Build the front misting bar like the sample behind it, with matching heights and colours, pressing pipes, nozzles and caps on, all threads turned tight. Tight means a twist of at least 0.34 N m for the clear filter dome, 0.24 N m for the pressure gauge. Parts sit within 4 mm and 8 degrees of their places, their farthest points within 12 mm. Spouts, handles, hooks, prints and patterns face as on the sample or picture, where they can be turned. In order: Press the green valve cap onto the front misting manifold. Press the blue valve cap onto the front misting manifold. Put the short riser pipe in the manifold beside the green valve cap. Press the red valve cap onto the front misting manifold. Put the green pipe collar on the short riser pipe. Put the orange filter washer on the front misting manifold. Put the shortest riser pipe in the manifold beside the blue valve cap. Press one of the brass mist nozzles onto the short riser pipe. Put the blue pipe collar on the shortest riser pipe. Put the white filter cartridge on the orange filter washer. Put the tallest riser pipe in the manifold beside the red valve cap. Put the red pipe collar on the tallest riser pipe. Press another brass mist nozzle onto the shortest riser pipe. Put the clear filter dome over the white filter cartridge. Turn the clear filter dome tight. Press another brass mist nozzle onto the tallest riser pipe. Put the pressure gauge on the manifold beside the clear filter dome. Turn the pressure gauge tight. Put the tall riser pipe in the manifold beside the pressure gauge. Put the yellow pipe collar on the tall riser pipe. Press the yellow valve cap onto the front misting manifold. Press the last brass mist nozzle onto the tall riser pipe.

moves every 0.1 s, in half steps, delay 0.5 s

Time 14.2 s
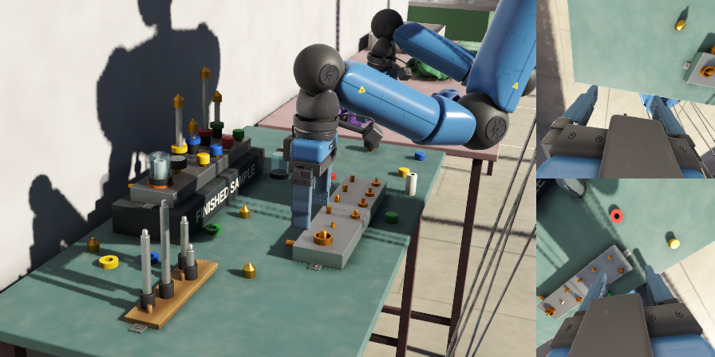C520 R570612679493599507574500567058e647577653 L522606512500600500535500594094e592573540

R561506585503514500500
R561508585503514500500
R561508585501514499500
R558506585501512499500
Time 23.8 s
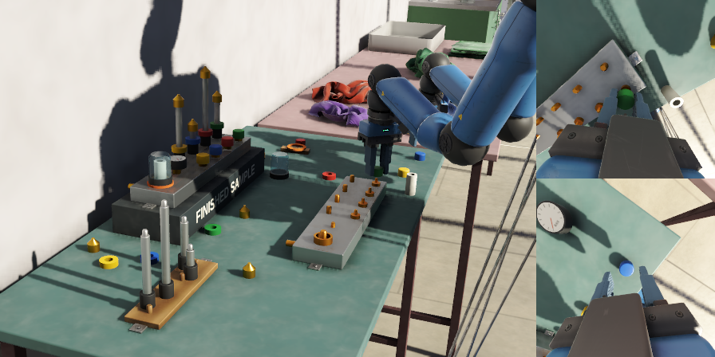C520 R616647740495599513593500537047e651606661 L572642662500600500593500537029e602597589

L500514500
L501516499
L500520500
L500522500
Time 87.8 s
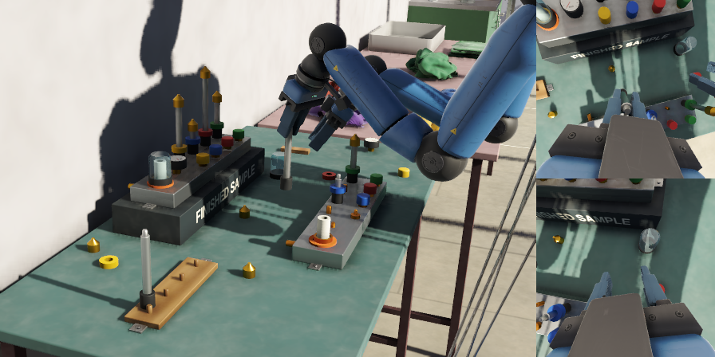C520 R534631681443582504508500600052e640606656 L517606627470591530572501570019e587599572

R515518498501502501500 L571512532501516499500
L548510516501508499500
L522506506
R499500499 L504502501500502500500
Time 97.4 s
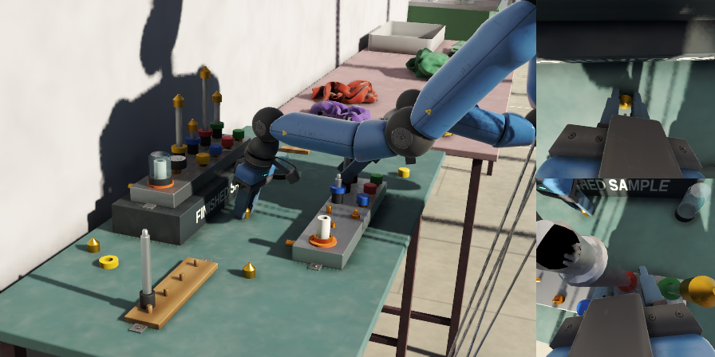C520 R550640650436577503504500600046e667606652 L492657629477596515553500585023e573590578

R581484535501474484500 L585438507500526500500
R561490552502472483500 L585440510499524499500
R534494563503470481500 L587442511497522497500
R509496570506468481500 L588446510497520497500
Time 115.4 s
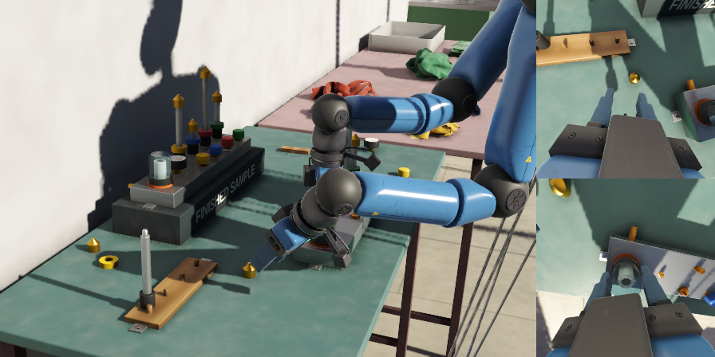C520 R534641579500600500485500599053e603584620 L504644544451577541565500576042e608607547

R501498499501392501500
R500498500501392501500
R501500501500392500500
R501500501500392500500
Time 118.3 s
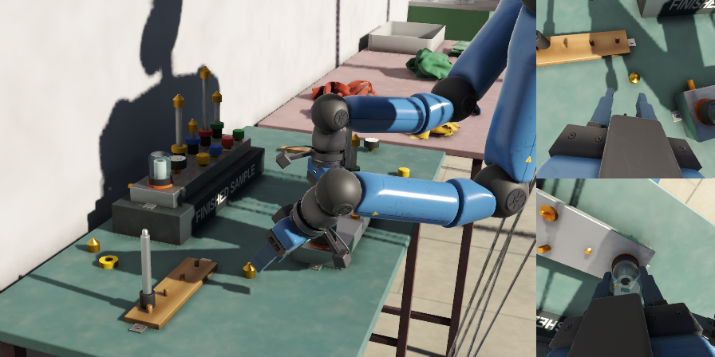C520 R534641579500600500529500404046e602583620 L504644544451577542565500576042e608607547

R501500501500606500500
R500500500500608500500
R500500500500610500500
R500500500500608500500
R500500500500608500500
R500500500500610500500
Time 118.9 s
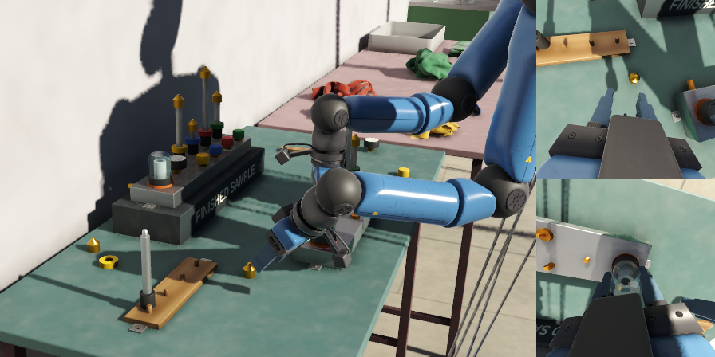C520 R534641579500600500495500400046e602583620 L504644545451577541565500576042e608607547

R500500500500610500500
R500500500500608500500
R500500500500608500500
R500500500500608500500
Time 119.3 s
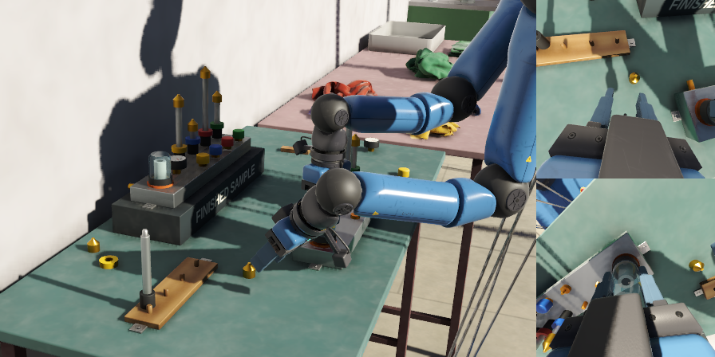C520 R534641579500600500423500436046e602583620 L504644545451577541565500576042e608607547

R499500499500608500500
R499500499500608500500
R499500499500608500500
R499500499500608500500
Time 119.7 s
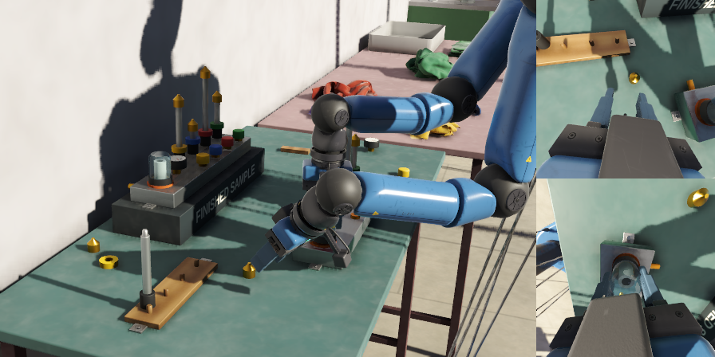C520 R534641579500600500401500514046e603584620 L504644545451577541565500576042e608607547

R499500499500608500500
R497500500500608500500
R499500501500610500500
R499500501500610500500
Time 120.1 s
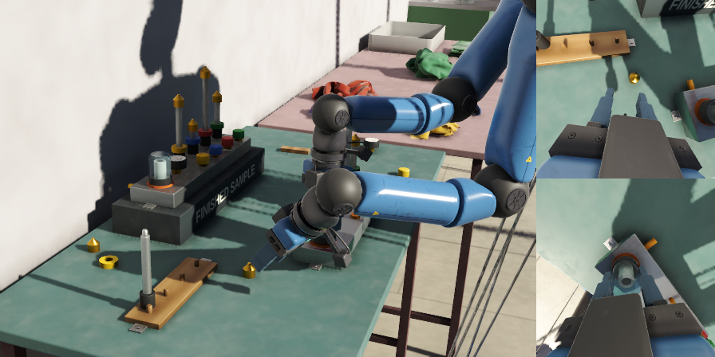C520 R534641579500600500443500582046e603584620 L505644545451577541565500576042e608607547

R499500501500608500500
R499500501500608500500
R499500501500608500500
R499500501500608500500
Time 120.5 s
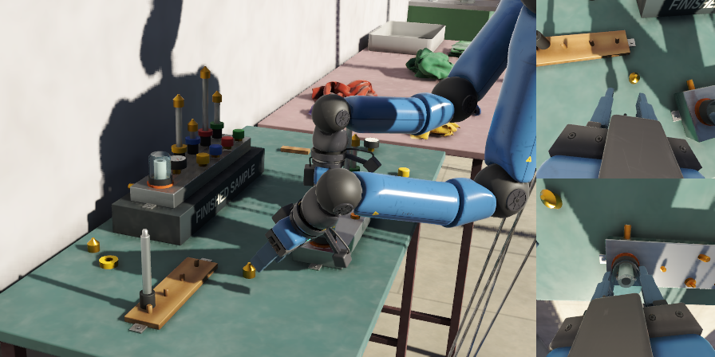C520 R534641579500600500521500598046e603584620 L504644545451577541565500576042e608607547

R499500501500608500500
R499500501500610500500
R499500501500610500500
R500500503500600500510
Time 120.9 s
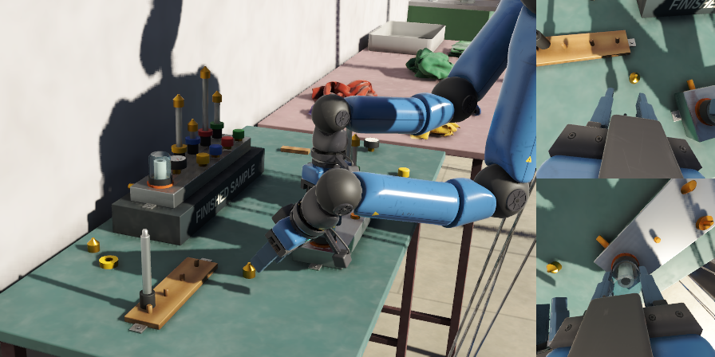C520 R534641579500600500587500550046e603584620 L504644544451577542565500576042e608607547

R501500501500562500508
R501500501500522500500
hold
hold
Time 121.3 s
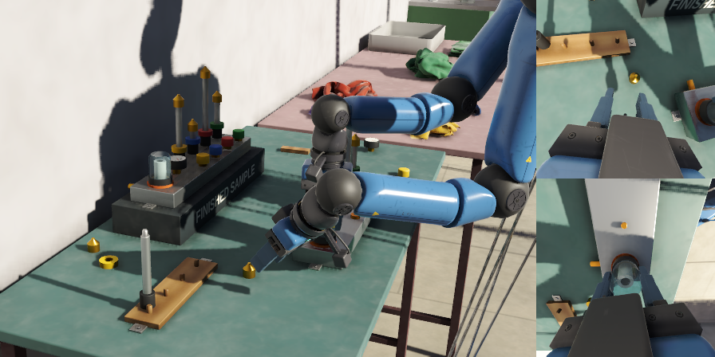C520 R534641579500600500595500470046e602583620 L504644544451577542565500576042e608607547

R500498500
R500498500500492500500
R500500500500454500500
R500500500500414500500
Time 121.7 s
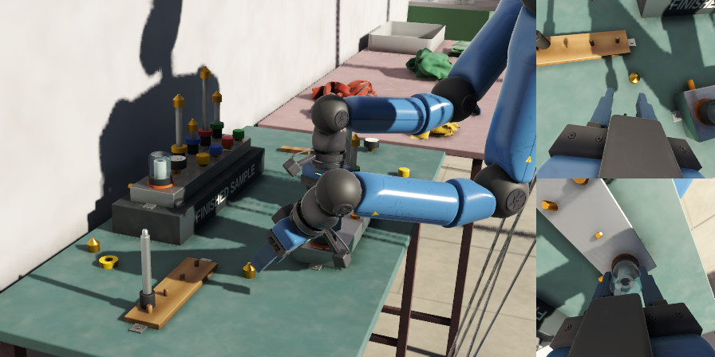C520 R534641579500600500570500429046e603584620 L504644544451577542565500576042e608607547

R500500500500396500500
R500498500500392500500
R500498500500390500500
R500500500500392500500
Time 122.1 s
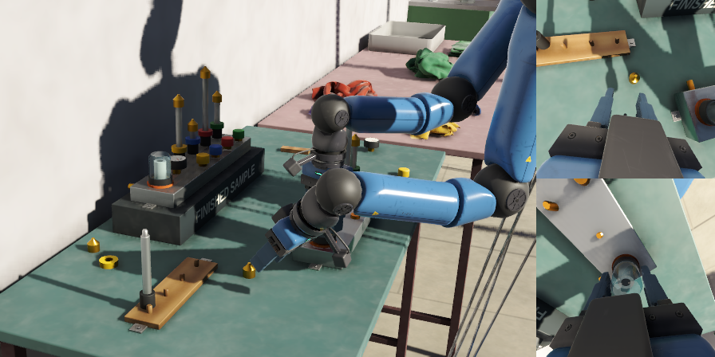C520 R534641579500600500572500431054e603584620 L504644545451577541565500576042e608607547

R501500499500392500500
R501500499500392500500
R500500500500392500500
R501500501500392500500
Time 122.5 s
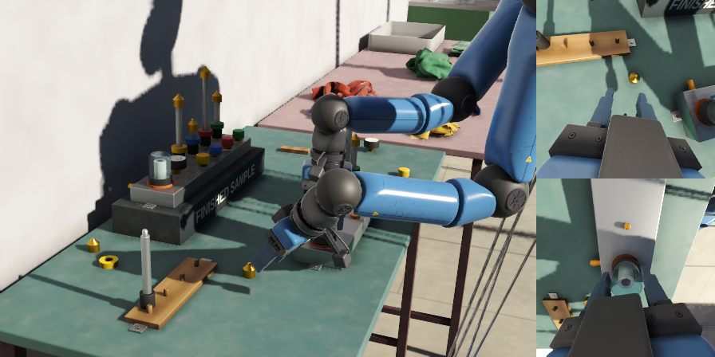C520 R534641579500600500600500496054e603584620 L504644545451577541565500576042e608607547

R501498501500392500500
R500498500500392500500
R500500500500392500500
R500500500500392500500
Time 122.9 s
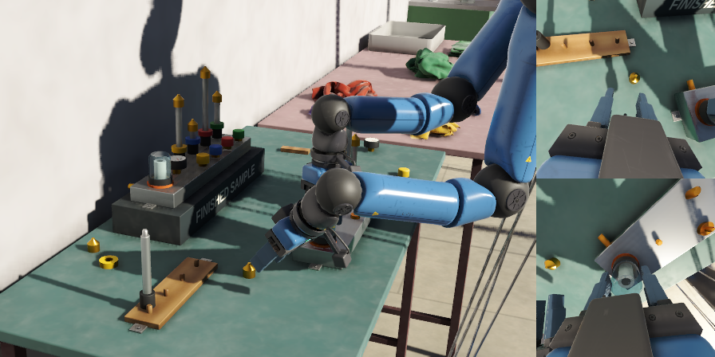C520 R534641579500600500570500571054e603584620 L504644544451577541565500576042e608607547

R500500500500392500500
R500500500500392500500
R500498500501392501500
R500498500501392501500
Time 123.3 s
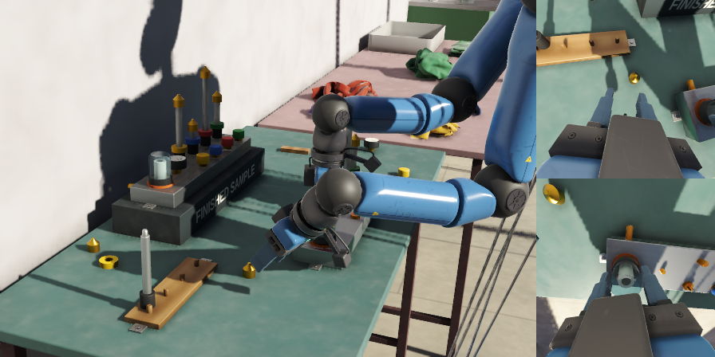C520 R534641579500600500495500600054e603584620 L504644545451577541565500576042e608607547

R500500500500392500500
R500500500500392500500
R500500500500392500500
R501500501500392500500
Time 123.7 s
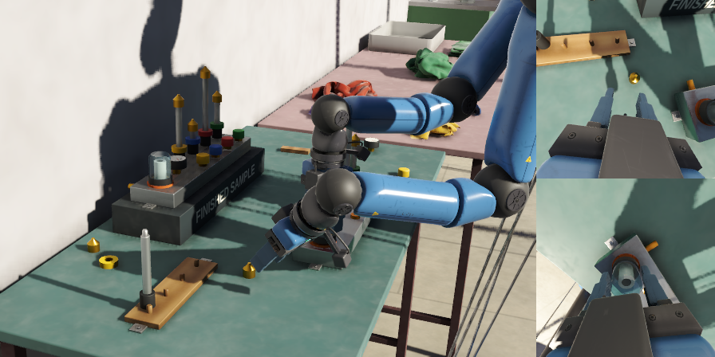C520 R534641579500600500423500564054e603584620 L504644545451577541565500576042e608607547

R500498500500392500500
R500498500500392500500
R500500500500392500500
R501500501500392500500
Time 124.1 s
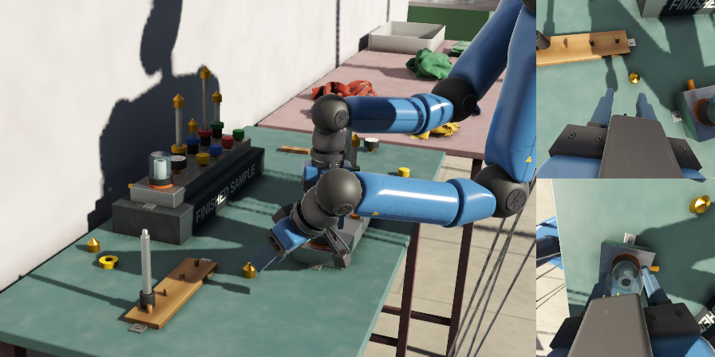C520 R534641579500600500401500487054e603584620 L504644544451577541565500576042e608607547

R500498500500392500500
R500500500500398500500
R500500500499436501500
hold
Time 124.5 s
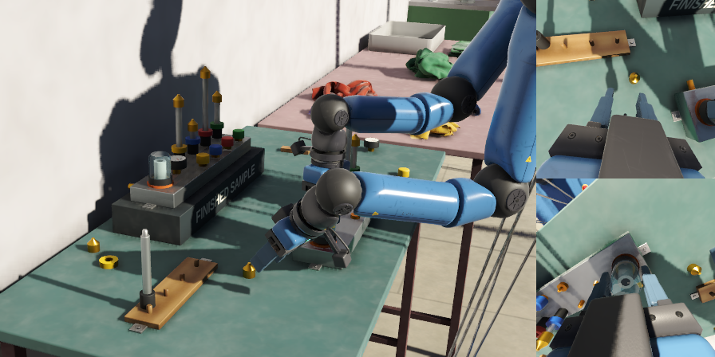C520 R534641579500600500443500418054e602583620 L504644545451577541565500576042e608607547

R500498500500498500500
R500500500500500500486
hold
hold
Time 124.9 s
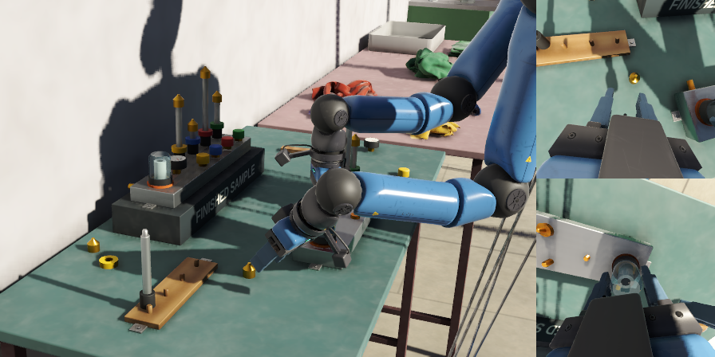C520 R534641579501600500520500402054e602583620 L504644545451577541565500576042e608607547

hold
hold
R501498501
hold
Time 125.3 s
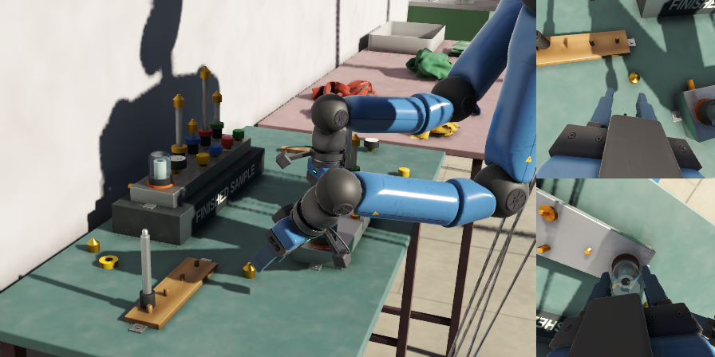C520 R534641579500600500529500404054e602584620 L504644545451577541565500576042e608607547

hold
R501498501500546500500
R501498501500592500500
R501498501500608500500
R501498501501608499500
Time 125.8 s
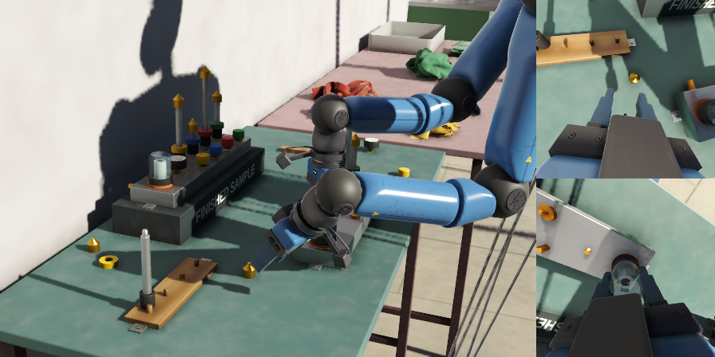C520 R534641579500600499529499404047e603584620 L504644544451577542565500576042e608607547

R500498500501608499500
R500498500500608500500
R501498499500608500500
R501498499500610500500
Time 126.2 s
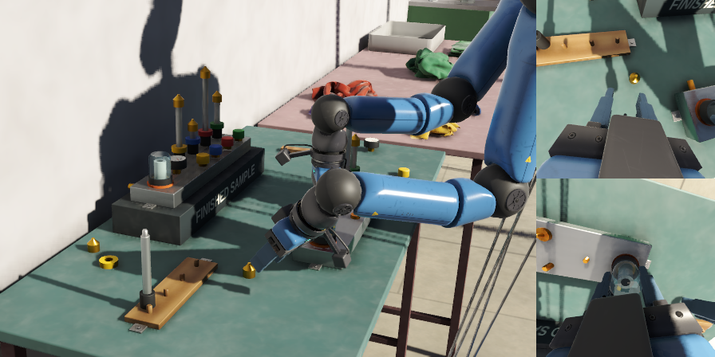C520 R534641579500600499495499400046e603584620 L504644544451577542565500576042e608607547

R500498500500608500500
R500498500499608499500
R500498500499608499500
R500498500499610499500
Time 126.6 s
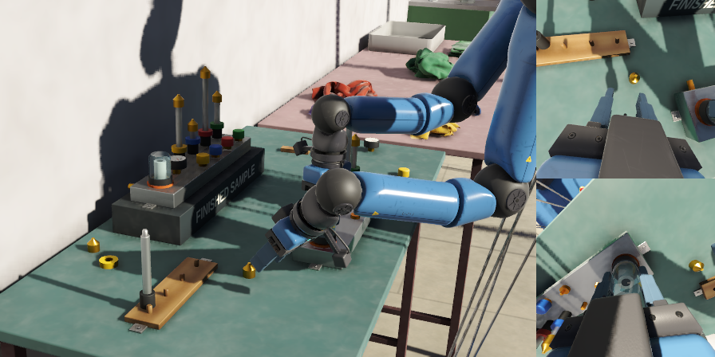C520 R534641579500600500423500436046e603584620 L504644545451577541565500576042e608607547

R499498499499610499500
R499498499499608499500
R499498499499608501500
R499498499499608501500
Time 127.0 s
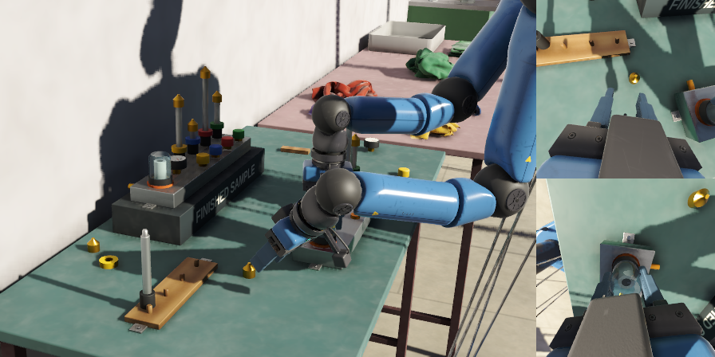C520 R534641579500600500401500513046e603584620 L504644545451577541565500576042e608607547

R499498499499608501500
R497498500499610501500
R497498500499608501500
R497498500499608501500
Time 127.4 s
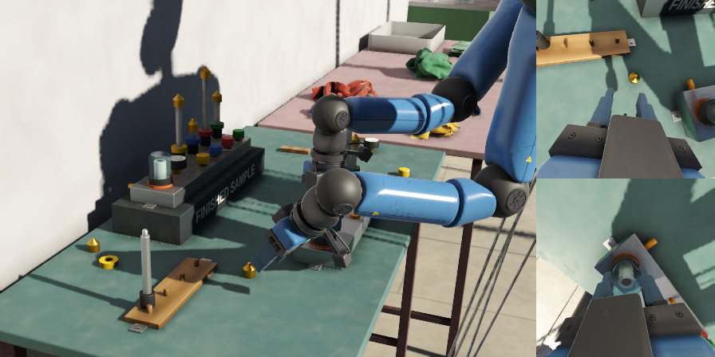C520 R534641579500600501443500582046e603584620 L504644545451577541565500576042e608607547

R499498501499610501500
R499498501499610501500
R499498501499608501500
R499498501500608503500
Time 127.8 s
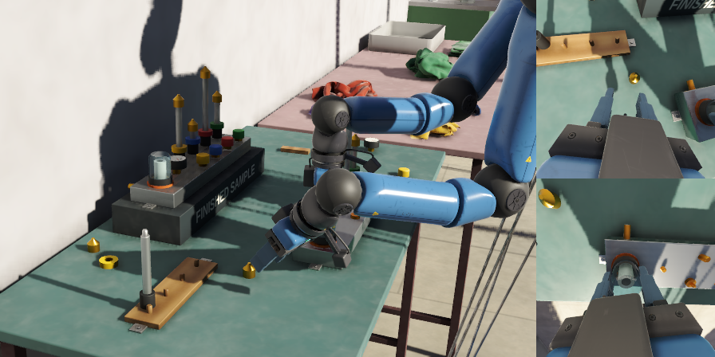C520 R534641579500600500522499598046e603583620 L504644544451577541565500576042e608607547

R499498501500608503500
R499498501501610501500
R499498501501610501500
R500498503501600501510
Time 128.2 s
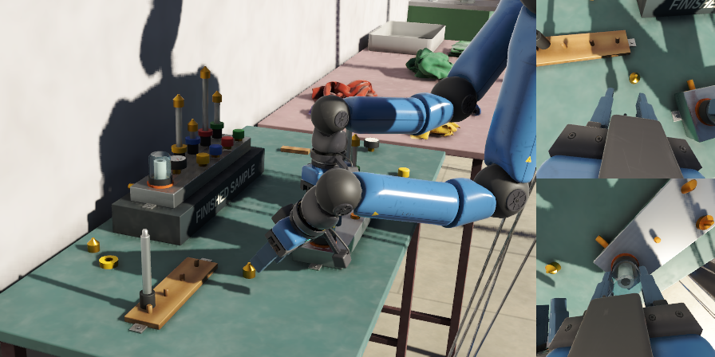C520 R534641579501600500587499550046e602584620 L504644544451577542565500576042e608607547

R500498503501562501508
hold
hold
hold
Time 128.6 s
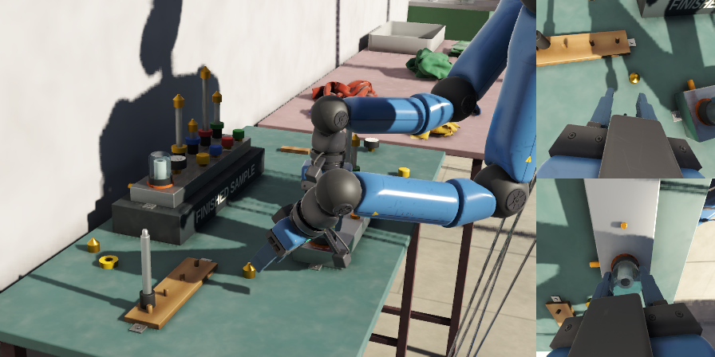C520 R534642579501600500595499470046e602583620 L504644544451577542565500576042e608607547

R504500498500500500500
R501500499500492500500
R500500500500454500500
R500500500500414500500
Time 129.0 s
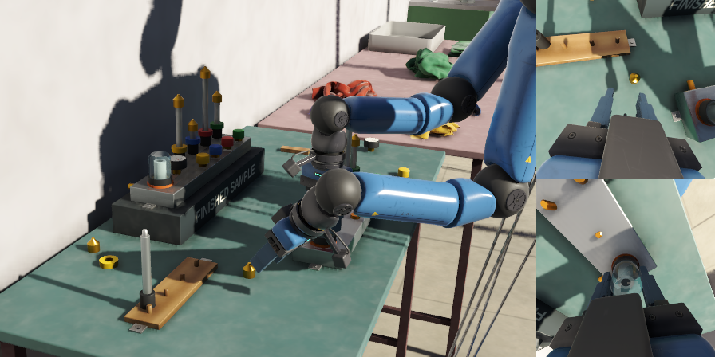C520 R533642579500600500570500429056e602584620 L504644544451577542565500576042e608607547

R500500500500396500500
R500500500500392500500
R500500500500392500500
R500500500500392500500
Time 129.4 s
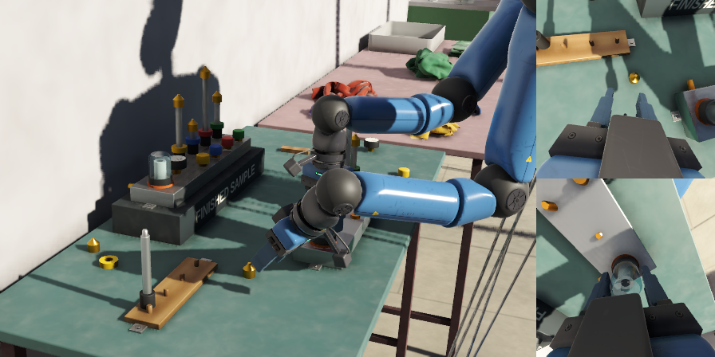C520 R534641579500600500572500431054e603584620 L504644545451577542565500576042e608607547

R500498500500392500500
R500498500500392500500
R501500501500390500500
R501500501500390500500
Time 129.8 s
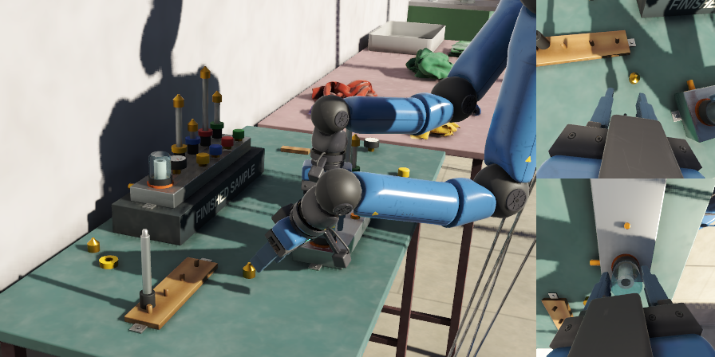C520 R534641579500600500600500496054e603584620 L504644545451577541565500576042e608607547

R500500500500392500500
R500498500500392500500
R500498500500392500500
R500500500500392500500
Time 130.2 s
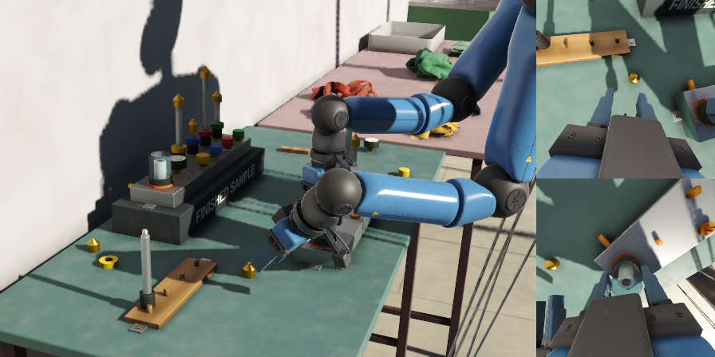C520 R534641579500600500570500571054e602584620 L504644544451577541565500576042e608607547

R500500500500392500500
R500500500500392500500
R500500500500392500500
R500498500500392500500
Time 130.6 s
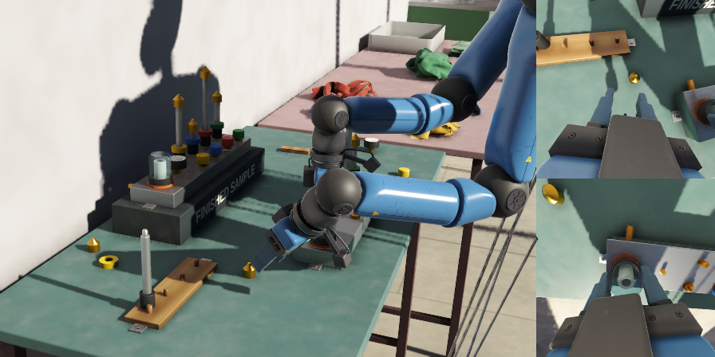C520 R534641579500600500495500600054e603584620 L504644545451577541565500576042e608607547

R501498501500392500500
R501500501500392500500
R500500500500392500500
R500500500499392501500
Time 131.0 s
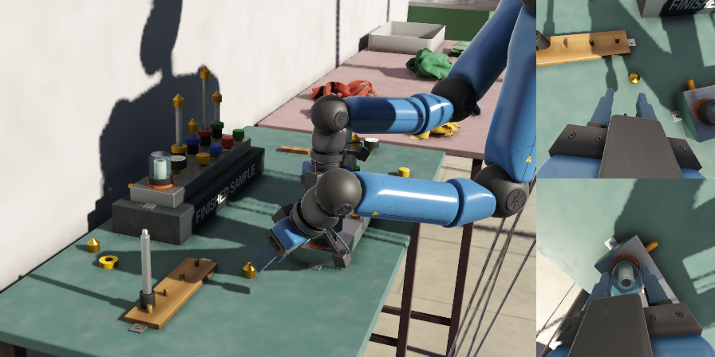C520 R534642579500600500423500564054e602583620 L504644545451577541565500576042e608607547

R501500499499392501500
R501500499501392501500
R500498500501392501500
R500498500500392500500
